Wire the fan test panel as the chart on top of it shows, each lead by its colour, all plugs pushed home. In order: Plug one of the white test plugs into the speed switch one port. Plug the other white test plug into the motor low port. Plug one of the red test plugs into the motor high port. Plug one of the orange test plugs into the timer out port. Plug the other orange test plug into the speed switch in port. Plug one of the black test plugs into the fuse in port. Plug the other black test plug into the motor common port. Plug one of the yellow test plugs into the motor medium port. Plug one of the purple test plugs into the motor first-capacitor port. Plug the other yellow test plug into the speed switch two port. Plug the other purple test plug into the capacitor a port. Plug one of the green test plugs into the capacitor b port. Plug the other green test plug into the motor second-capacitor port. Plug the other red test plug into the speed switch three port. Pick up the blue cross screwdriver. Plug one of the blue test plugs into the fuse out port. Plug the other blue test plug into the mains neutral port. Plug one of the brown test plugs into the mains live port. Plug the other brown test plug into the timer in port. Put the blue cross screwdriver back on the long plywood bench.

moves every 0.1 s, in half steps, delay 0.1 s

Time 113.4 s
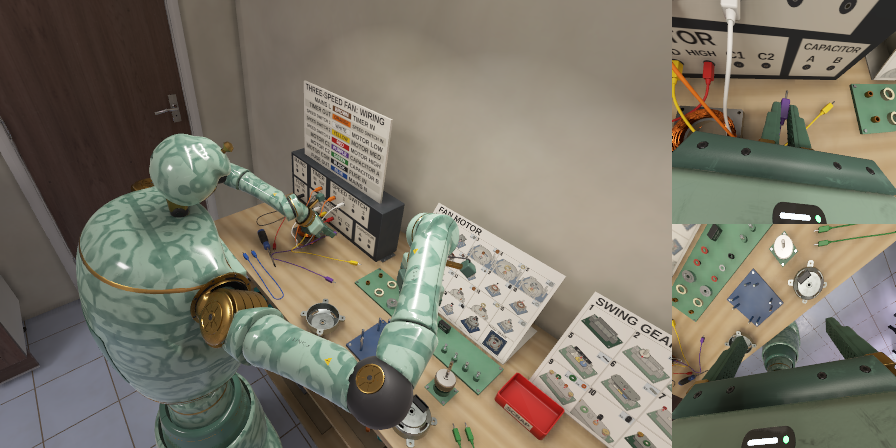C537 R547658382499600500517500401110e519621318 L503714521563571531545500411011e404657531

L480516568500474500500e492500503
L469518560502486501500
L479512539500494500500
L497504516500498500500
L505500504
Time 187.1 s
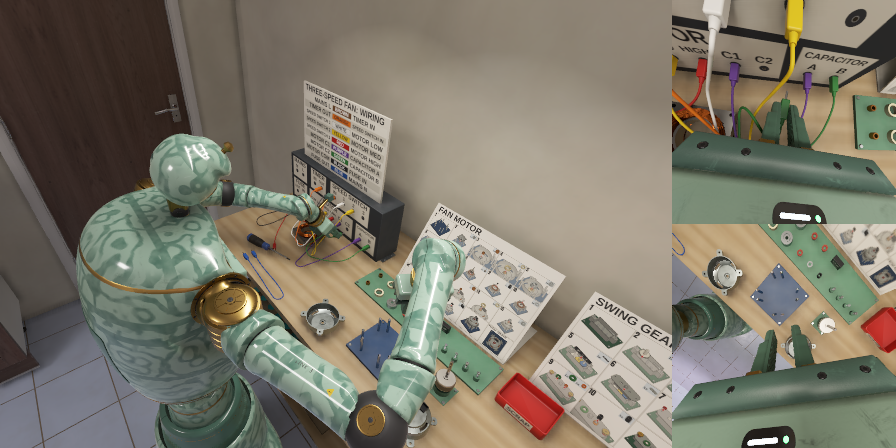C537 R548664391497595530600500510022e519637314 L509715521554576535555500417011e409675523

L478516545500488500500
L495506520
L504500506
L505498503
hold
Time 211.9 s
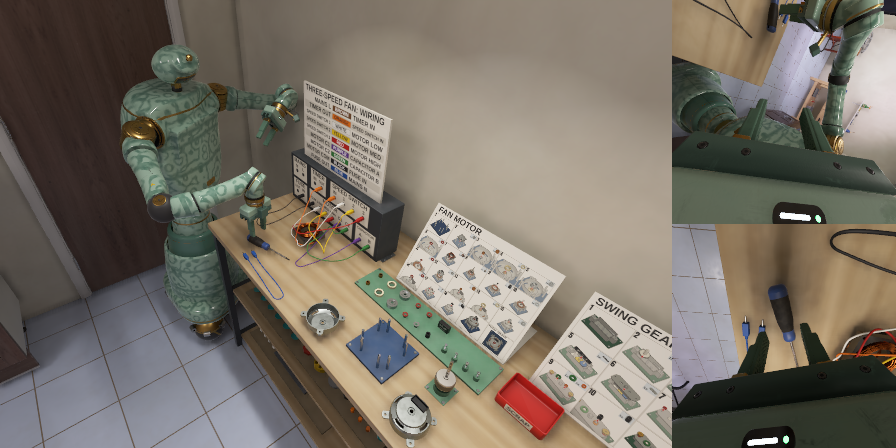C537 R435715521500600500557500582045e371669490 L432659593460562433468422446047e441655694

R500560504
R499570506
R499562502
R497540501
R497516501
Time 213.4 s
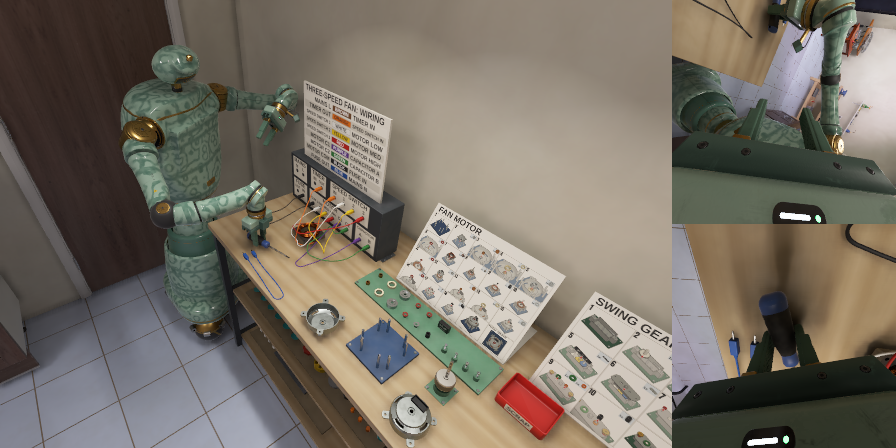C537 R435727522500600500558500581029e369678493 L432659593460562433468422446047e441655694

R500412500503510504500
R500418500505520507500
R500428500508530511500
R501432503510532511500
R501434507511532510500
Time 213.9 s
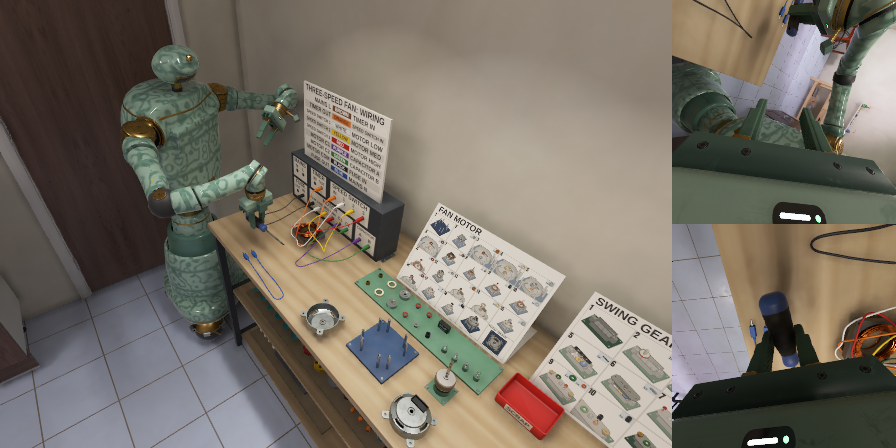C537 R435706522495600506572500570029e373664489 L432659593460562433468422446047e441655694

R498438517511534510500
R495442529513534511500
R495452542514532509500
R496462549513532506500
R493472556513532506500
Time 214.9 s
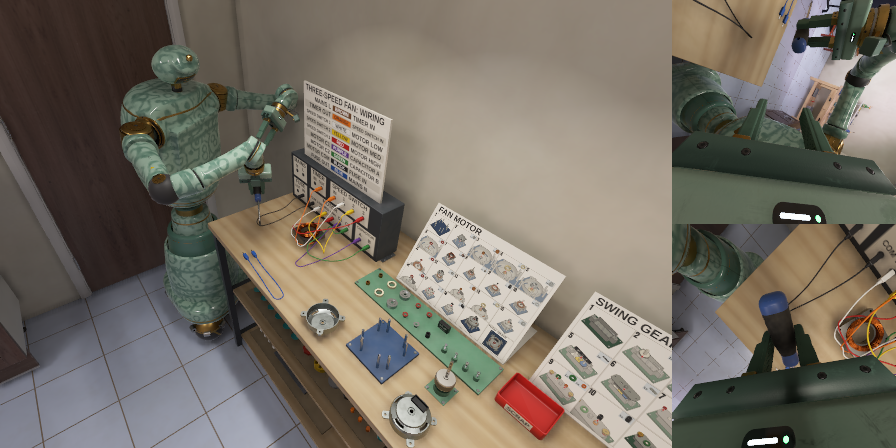C537 R433687544494594533598500517029e377651488 L432659593460562433468422446047e441655694

R492488563515532501500
R492488563515532501500
R494486564514534498500
R492486563515534496500
R493488561515532496500
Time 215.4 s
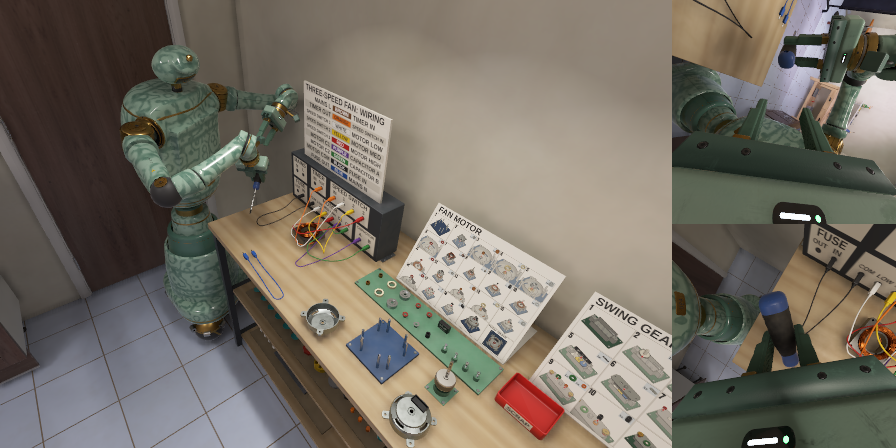C537 R431683564508588547598500483029e377654489 L432659593460562433468422446047e441655694

R493488561515532496500
R494488564514532494500
R493488561514532494500 L499502502
R494488555512526494500 L506512505
R494490544507518495500 L515524510
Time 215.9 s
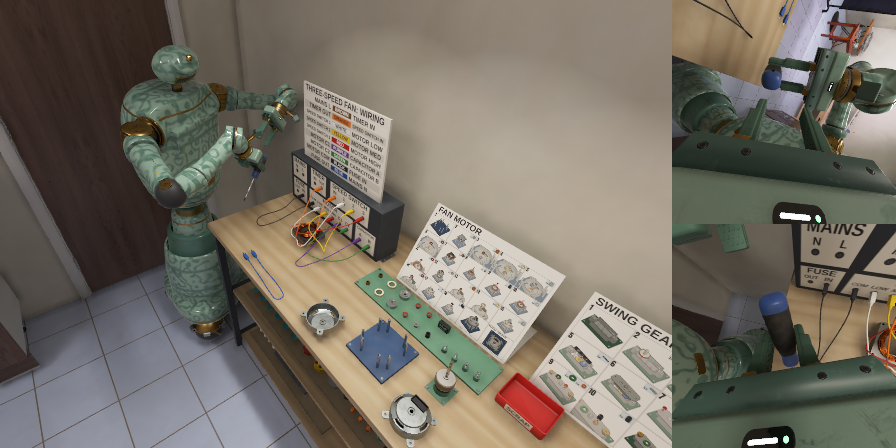C537 R430680580527580553589500454029e379656491 L432660593460562433468422446047e441655694

R496492527504510497500 L519530511
L517528510
L510516507
L503504504500500500500
R500500500
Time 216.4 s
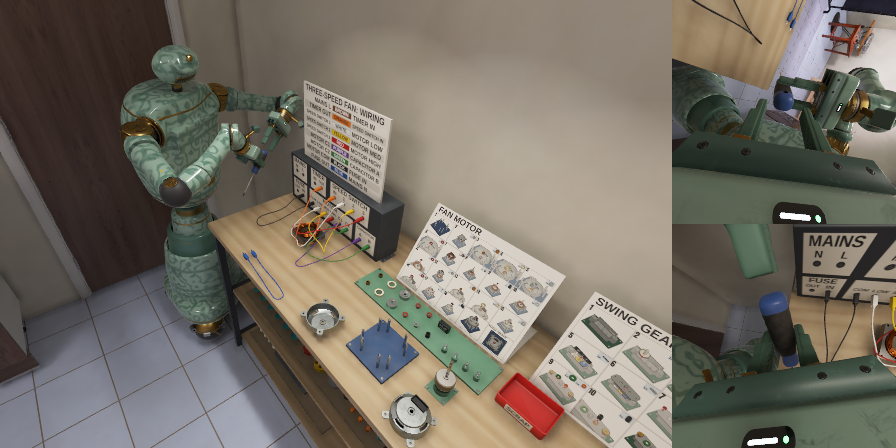C537 R429679585532578553586500448029e382656493 L436666596460562433468422447047e439659697

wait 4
R498500499
L498500499
hold
hold
hold
Le499512493
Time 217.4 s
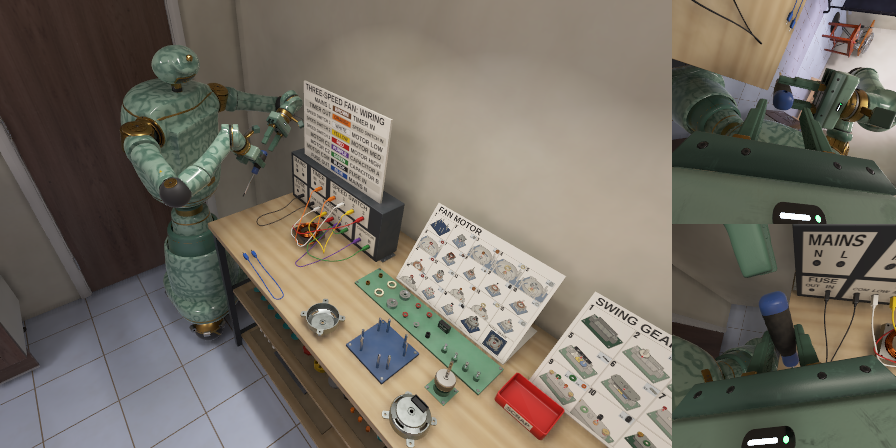C537 R429679585532578553586500449029e382657493 L436666596460562433468422447047e439659697

Le497534483
Le495550473
Le494554466
Le491552463
Le491546463
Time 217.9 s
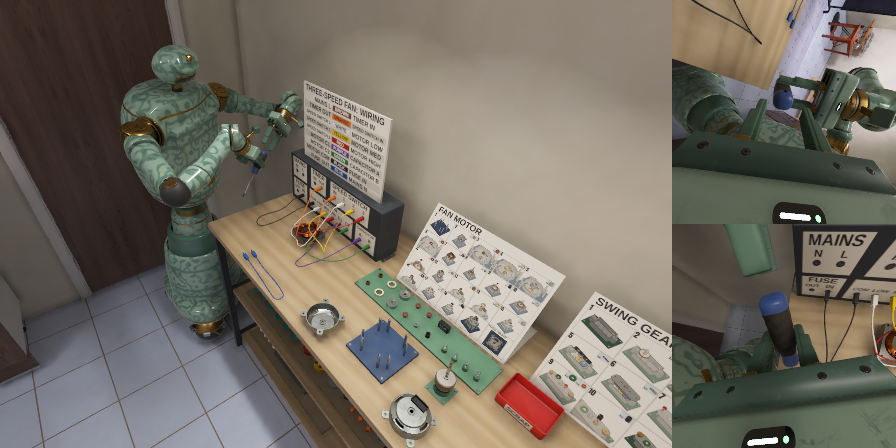C537 R429679585532578553586500448029e382657493 L436666596460562433468422447047e438668692

hold
hold
hold
L489512486
L480524473499502502500e492526476
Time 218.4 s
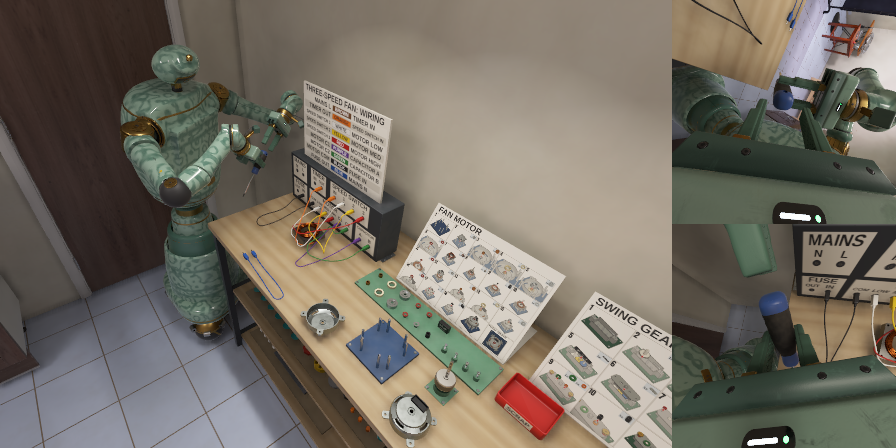C537 R429679585532578553586500449029e382657493 L436666596460562433468422447047e437674687

L478528467e492530472
L481526471e493524477
L488516483e495516487
L496506494
hold
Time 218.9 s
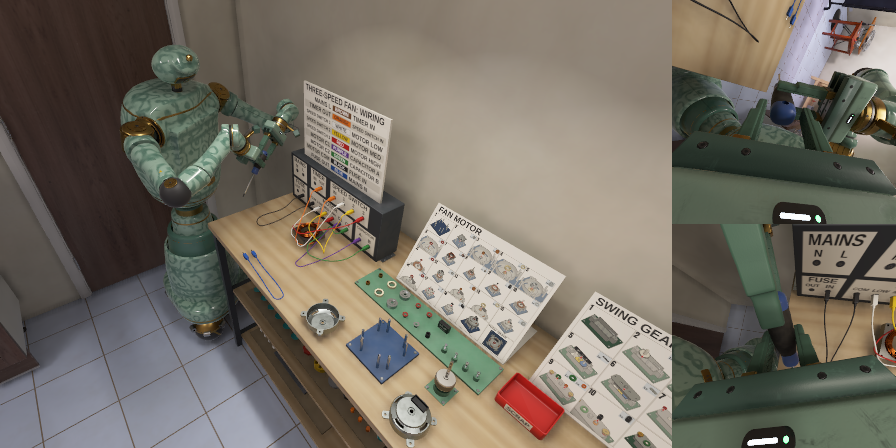C537 R429679585532578553586500449029e382657493 L431673589459562433468421447047e435680681

hold
L497498501500500500460
L497498501500500500460
L498500499501500498460
L496498498500500500490
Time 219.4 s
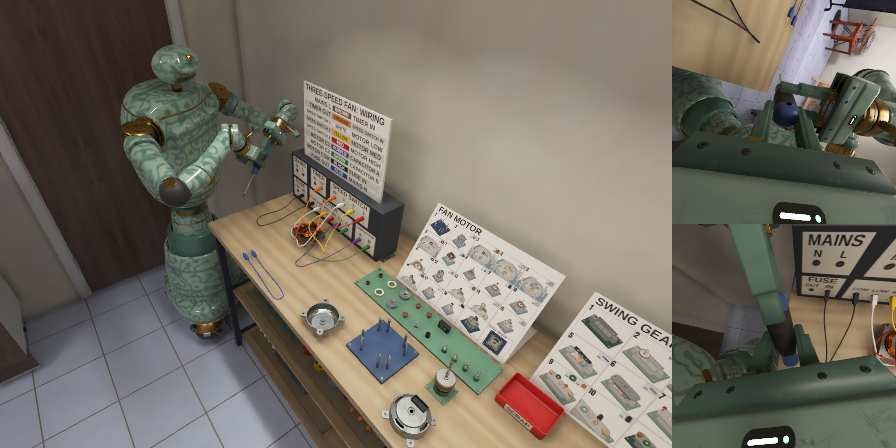C537 R429679584532578553586500448029e381656493 L431673589459562433468422447024e435680681

L496498498498500499490
L496498498497500501490
L496498498497500501490
hold
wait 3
R500500504500500500521
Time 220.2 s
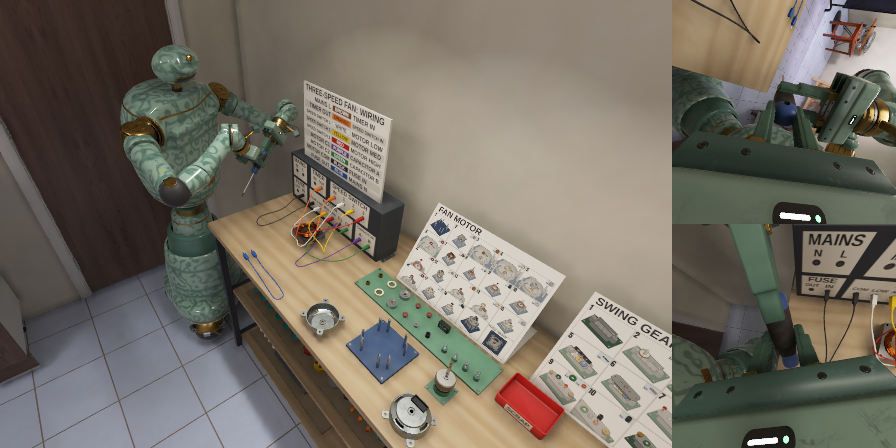C537 R429679585532578553586500449029e381656493 L431673589459562433468422446024e435680682

R497496501
R491476487
R486454464 L498498499500500500500
R493444441500492500500
R506444423502484501500 L501500503500498500500
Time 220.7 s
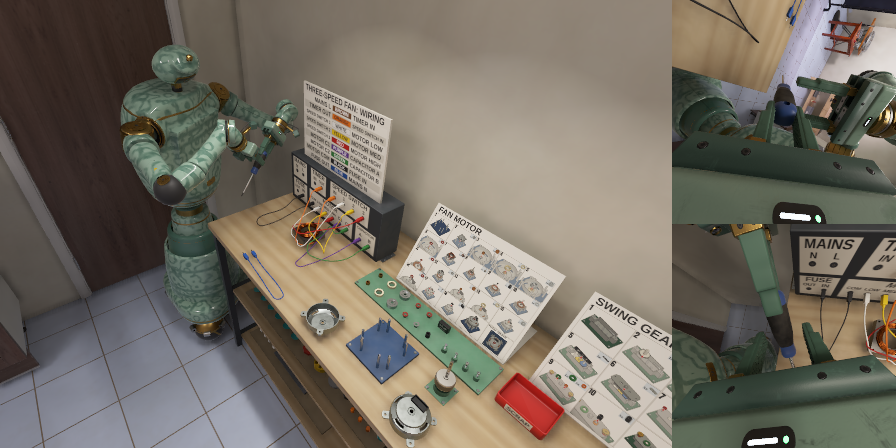C537 R427673579532578553586500449050e379653490 L431673588459562433468421447024e435681681

R523460411502474501500e461496475 L504502520503492499500
R533482407500466500492 L505502540504482497500
R527510407500462500500 L507504559506474496500
R514534407503462499496 L510506571508470497500
R504554409503464499500 L511504574508468497500e469488583
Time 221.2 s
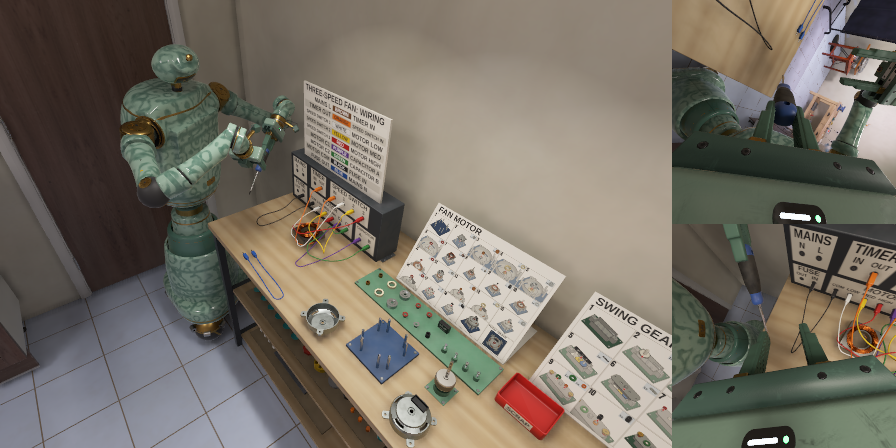C537 R433668555516578561597500475038e370651484 L433674598472565430475424439024e433680691

R497564410500464500497 L511506574508468497500e464486580
R496566412500462500500 L511508574510468498500e459478580
R496566412500462500496 L511506574510468498500e456470579
R494566411500462500500 L515506574510468498500e450466576
R493568412500462500497 L521508572509466500500e448462571
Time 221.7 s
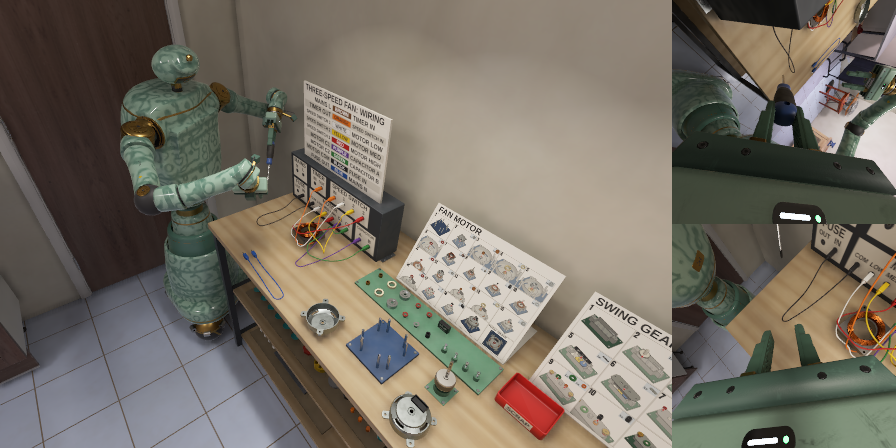C537 R433683533496577564600500506031e366658483 L436675617494571430492430429024e422674714

R497570414500462500500 L524510569511466501500e448458566
R497574419500462500496 L527510568511468501500e450454558
R498584435498462499500 L534510567508468502500e449454551
R498594453498462499500 L538512565508466502500
R500588471497470501500 L540512564510466503500
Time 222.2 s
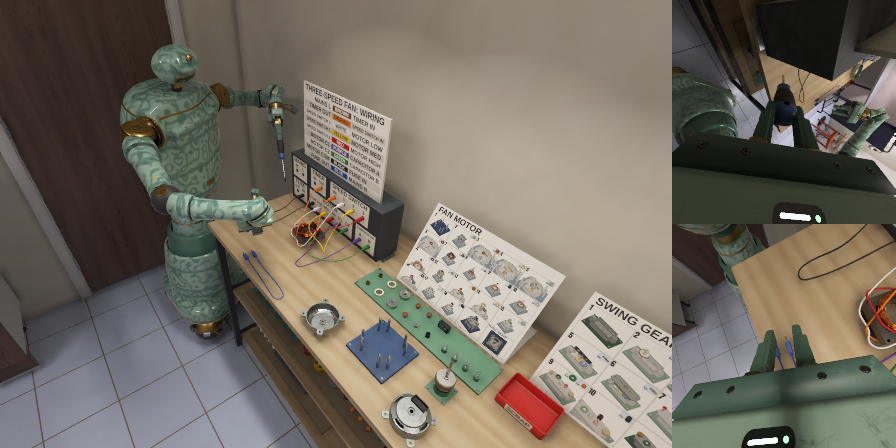C537 R432705509472576559590499544024e375661490 L444678638516578439519437425024e407663731

R502574483497480501500 L541512562510466503500e467460526
R499544493498490499500 L541512562510466503500e474484516
R498516499498496499500 L541512562509466504500
R498502499 L543512563507468503500
L543512563507472503500
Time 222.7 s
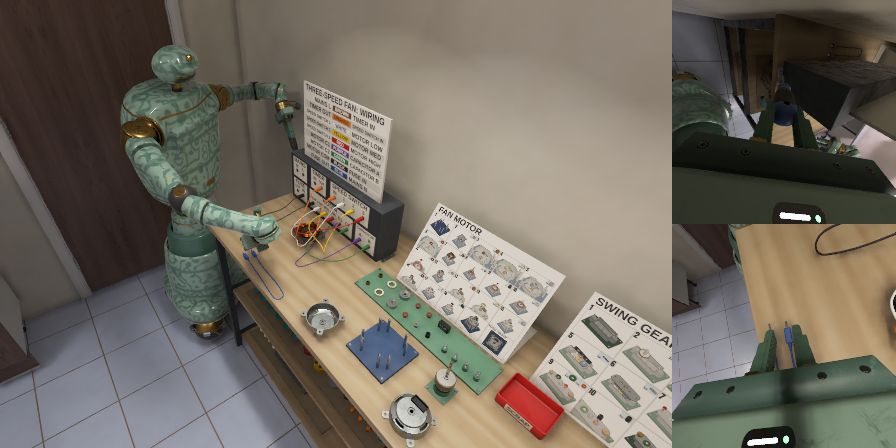C537 R433718506464576554583500555024e384666499 L456682655531583454544444429024e399655738

L538510556505484503500
L529508545
L516504526
hold
hold
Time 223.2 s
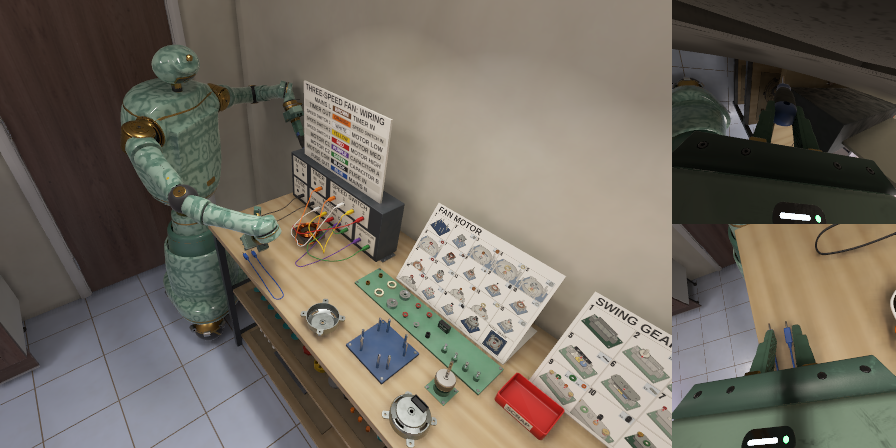C537 R433718506464576554583500555024e384666499 L463684666534585459552447433024e396660738

hold
hold
L508502488
L517504475497500501500
L523504475e526456497
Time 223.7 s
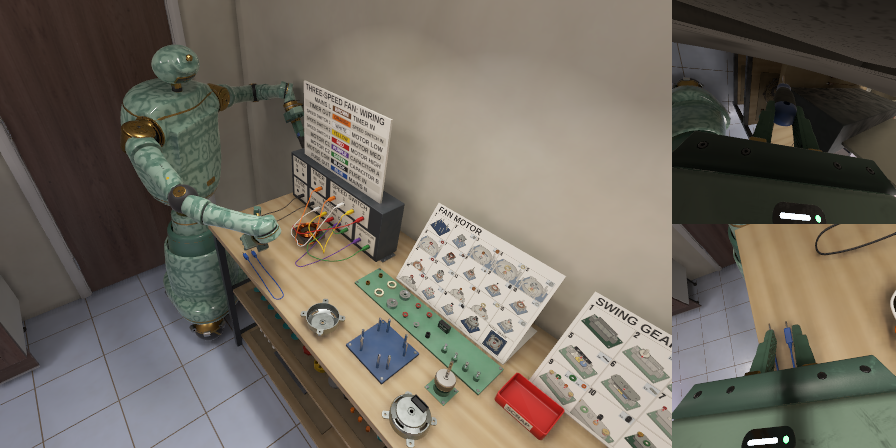C537 R433718506464576554583500555024e384666499 L465685664534585459552447433024e397658738

L526504475e532506484
L533506458e554566457
L545510439497500501500e571584436
L553510428e577572424
L557506423e575554418
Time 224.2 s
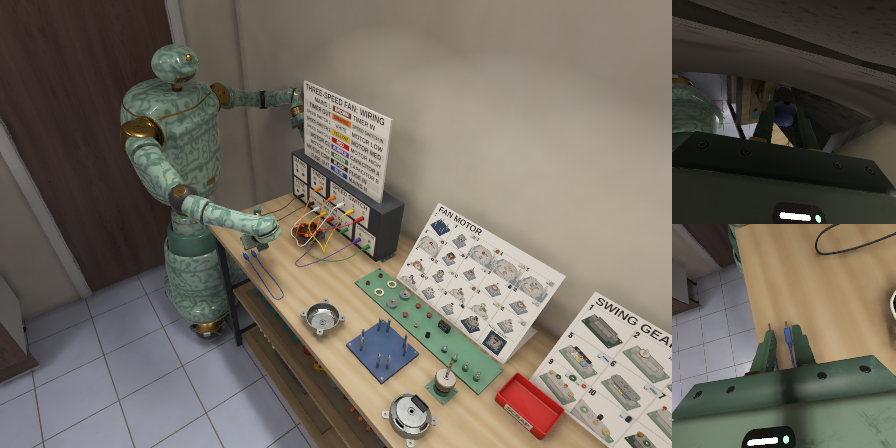C537 R433718506464576554583500555024e384666499 L474687653532585458553447433024e410663730

L557502423e570540414
L557500423e562528412
L559500424e555518413
L559498424e551510413
L559500424498500499500e544506413
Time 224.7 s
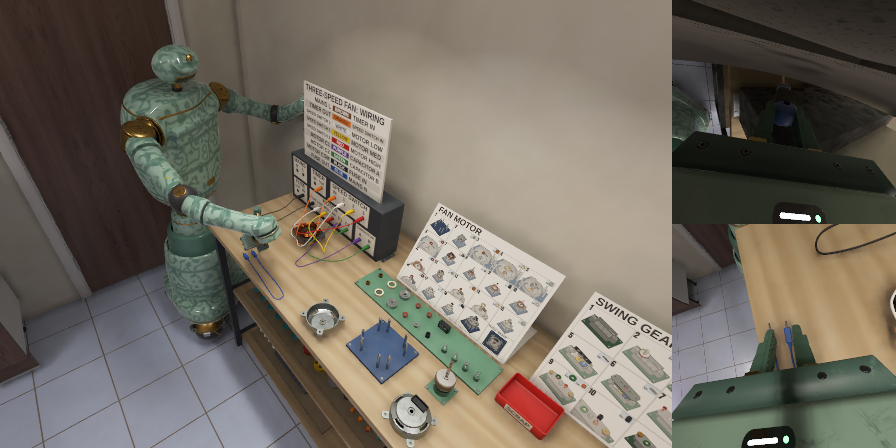C537 R433718506464576554583500555024e384666499 L491689632532585458553447433024e429673706

L559500424e539500410
L559500424
L558500426498498499500
L558500426
L559500424
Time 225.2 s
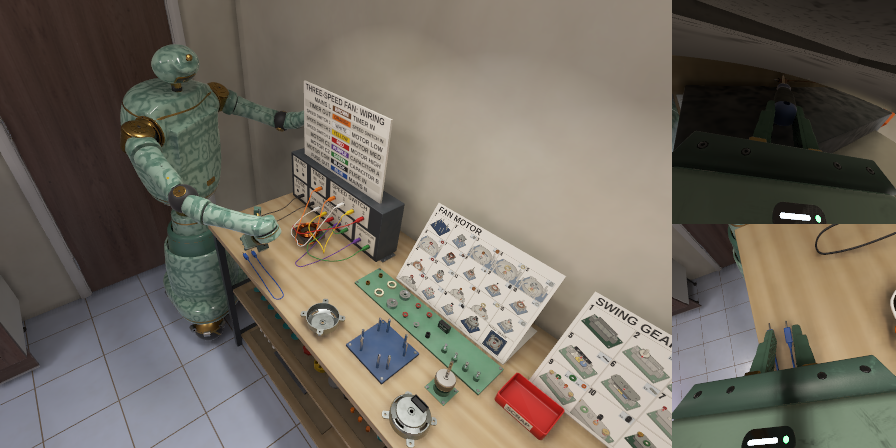C537 R433718506464576554583500555024e384666499 L507689611531585458553448433024e440672681

L558508426
L555520431
L539534450
L521546475
L508538493
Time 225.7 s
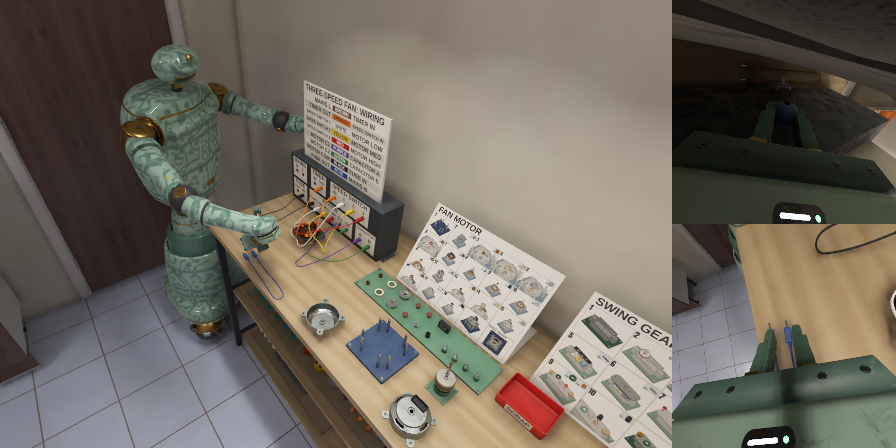C537 R433718506464576554583500555024e384666499 L520693594531585458553448433024e444662656

L500526504
hold
hold
L501506503
L499496502504498506500
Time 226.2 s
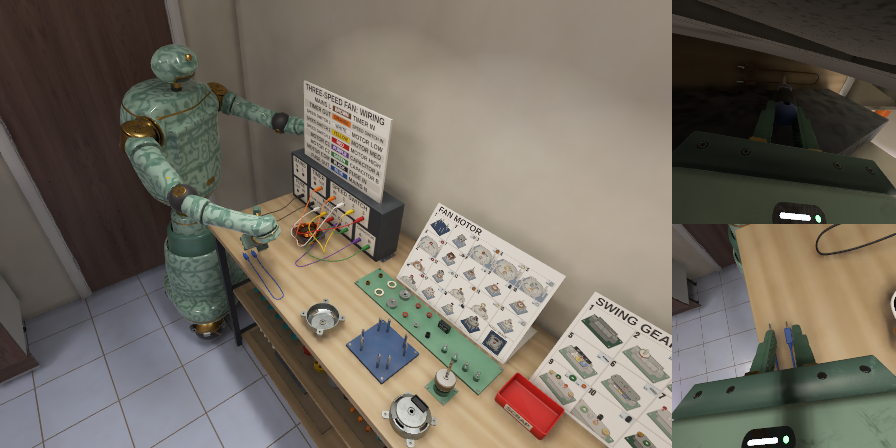C537 R432718506464576554583500555024e384666499 L521696593534583456552445435024e443664656

L491496500497500512500
L483498498490500515500
L481500498487500518500
L483502498486500515500
L488502501
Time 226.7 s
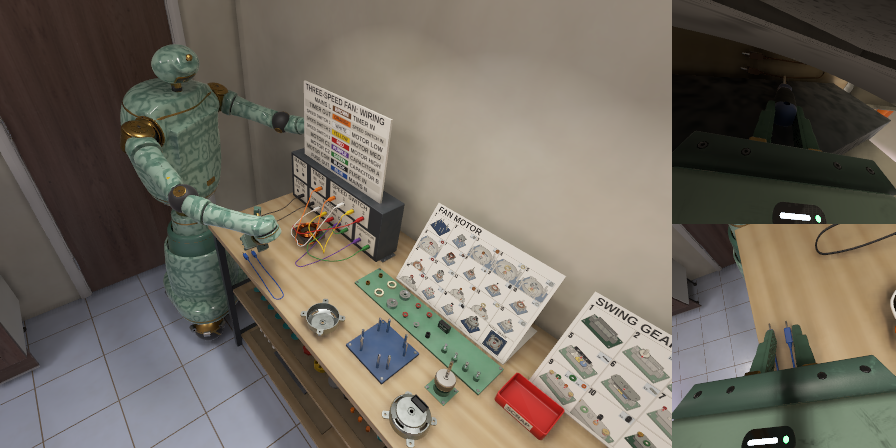C537 R433718506464576554583500555024e384666499 L518695592523584451558448438024e444662654

L491500509
L479502525
L465502541
L456502554
L452500559501502503500
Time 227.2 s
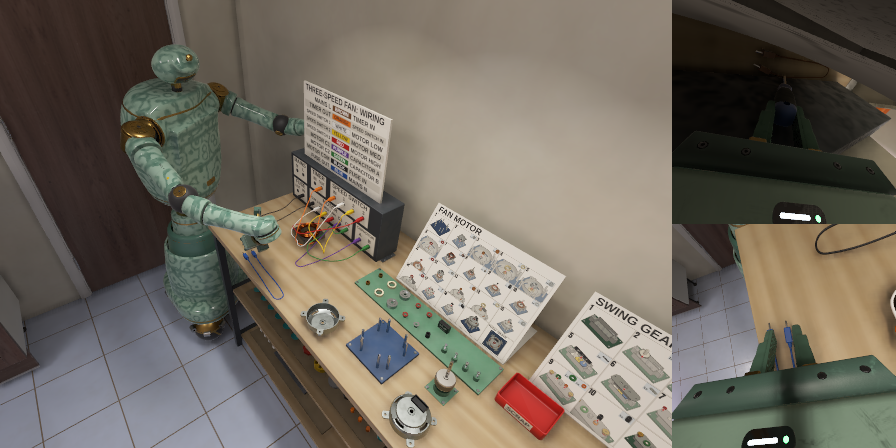C537 R433718506464576554583500555024e384666499 L514696597524583449559446440024e442669663

L451500561
L451500561
L451500561
L449500560
L449500560
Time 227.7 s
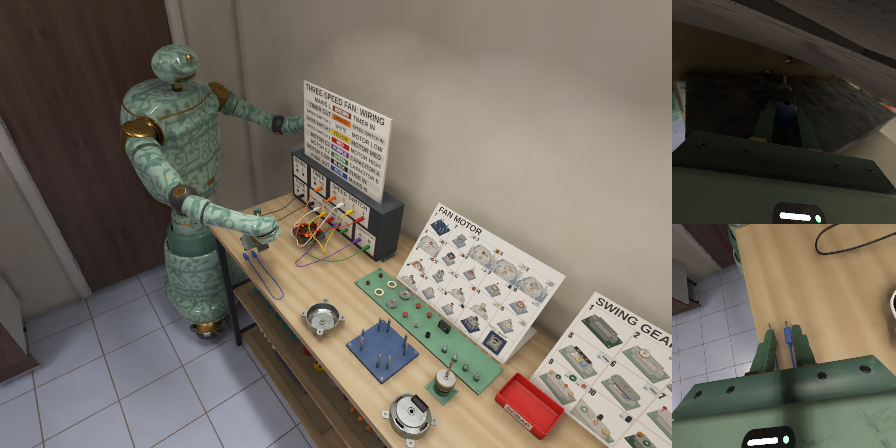C537 R433718506464576554583500555024e384666499 L501696613523583449559446440024e436678683

L451500561
L451500561
L451500561
L451500561
L451500561
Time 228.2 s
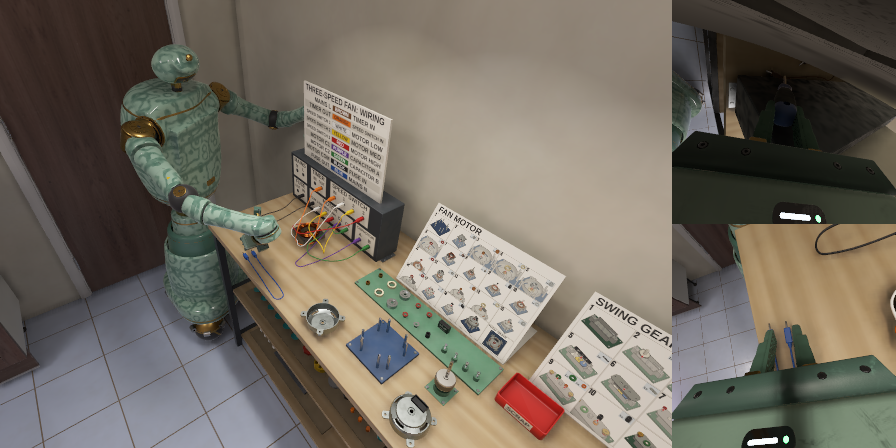C537 R433718506464576554583500555024e384666499 L486696631524583449559446440024e427679703

L451500561
L451500561e453484562
L457502553
L467500542
L484496524504502500500
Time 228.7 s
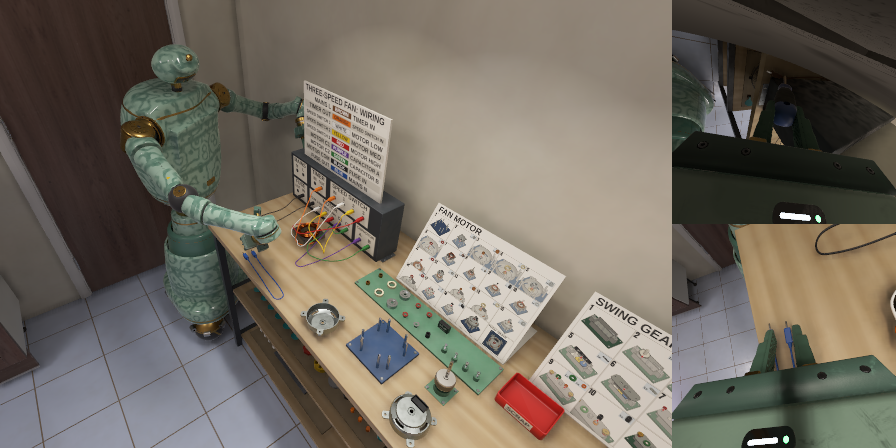C537 R433718506464576554583500555024e384666499 L474696646523583449559446440024e414676721

L500490509508500497500
L503474512510500489500
L494460526510500485500
L470466539507500490500
L450480545504500495500e448448553
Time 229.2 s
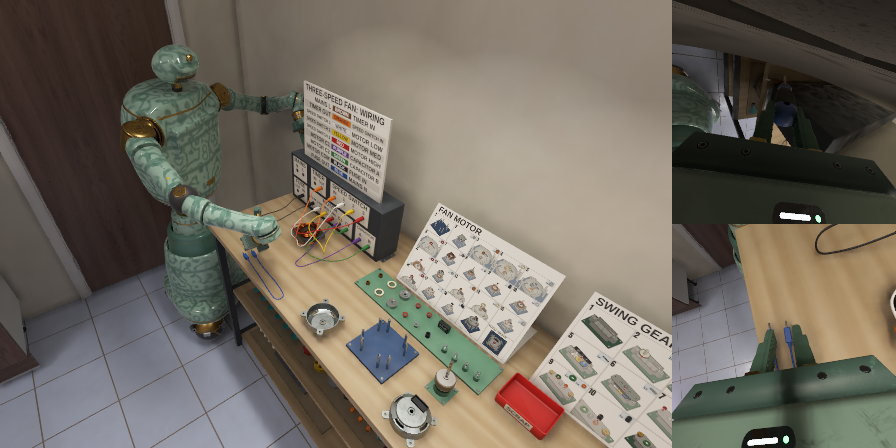C537 R433718506464576554583500555024e384666499 L473690652530584455555446436024e411670726

L442486543504500497500e438458550
L441486540504500495500e438496532
L447488537e444528515
L456490536503500499500
L470494526
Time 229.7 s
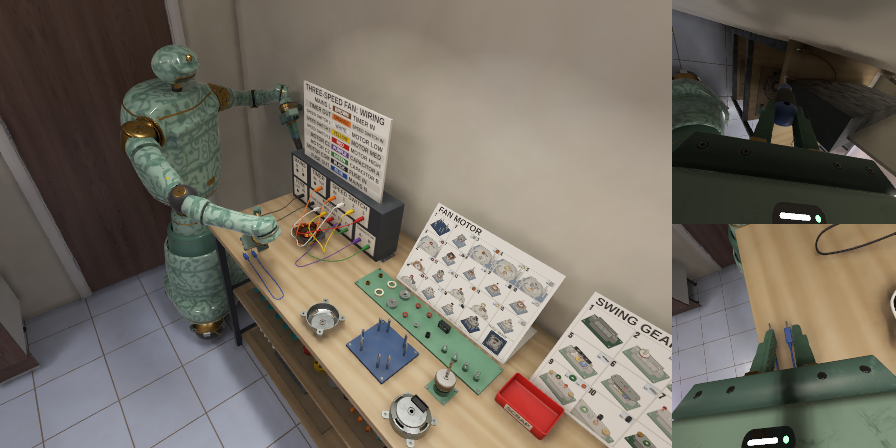C537 R433718506464576554583500555024e384666499 L458686663533584458553446434024e396665736

L486498511
L496498503500500500500
hold
hold
R498536504500504500500
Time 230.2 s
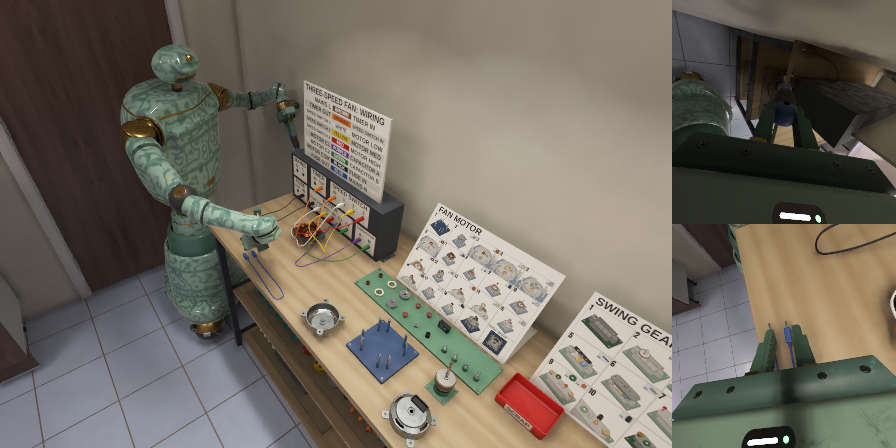C537 R433718506464576554583500555024e384666499 L455685665533585458553447433024e392668737

R498570508500506500500
R498564508500504500500
R498540504498502499500
R498520499
R498508499
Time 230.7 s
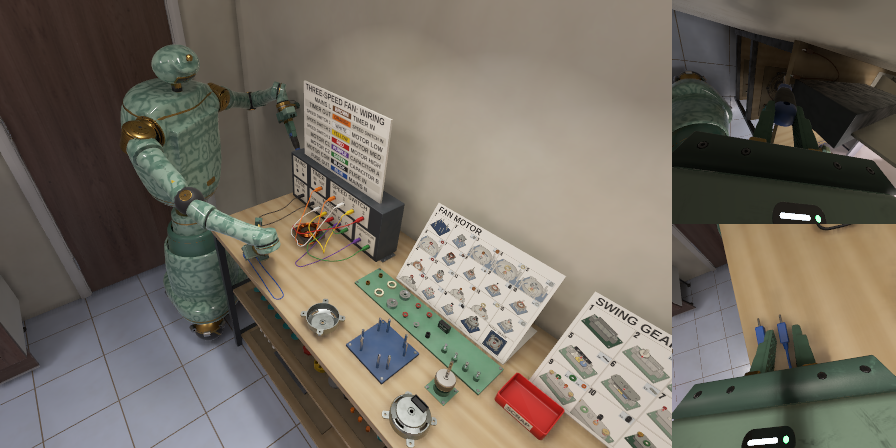C537 R433731507466576555585500553024e386671504 L455685665533585458553447434024e392668737

R498508499500500500476
hold
hold
hold
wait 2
R500478500498502499500
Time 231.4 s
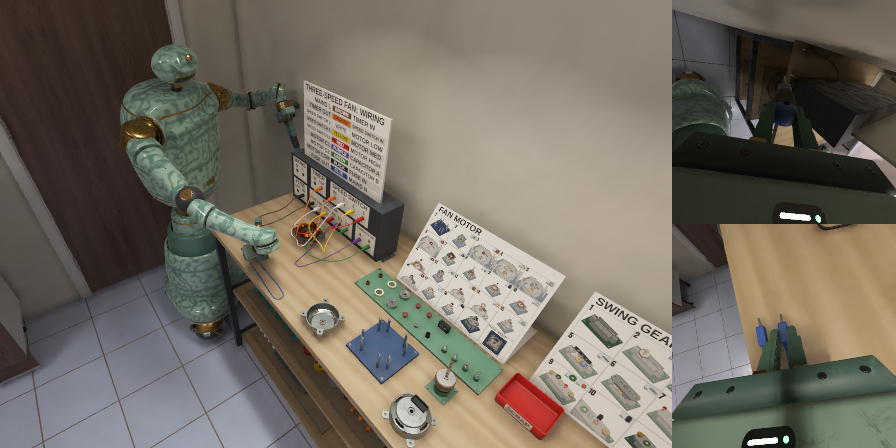C537 R432731507466576555585500553011e387671504 L455685666533585458553447434024e392668737

R502446501498506499500
R499424506500518500500
R500420518502530501500
R504432538502536501500
R506446556502538501500 L500500500
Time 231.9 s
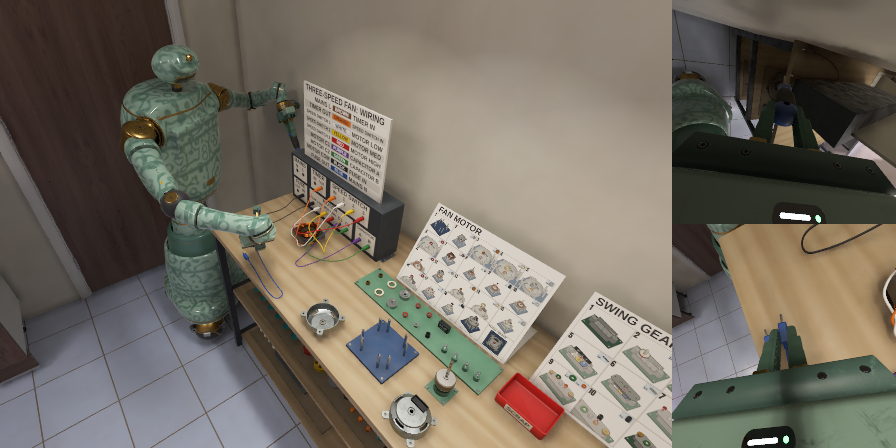C537 R433719508472577557590500544011e377669494 L455685666533585458553447434024e392668737

R508466571504538502500
R511482579504538502500
R511492583502538501500
R511496583500536500500
R511498583501536498500
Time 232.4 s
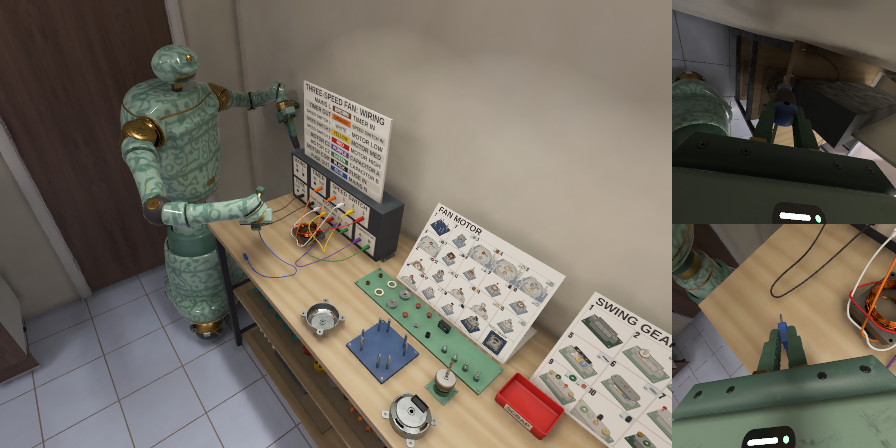C537 R436709528495577564600501507011e366672488 L455686666533585458553447434024e392668737

R513498584503538499500
R514498582502538501500
R512500581500538500500
R511500583500538500500
R510498585500538500500
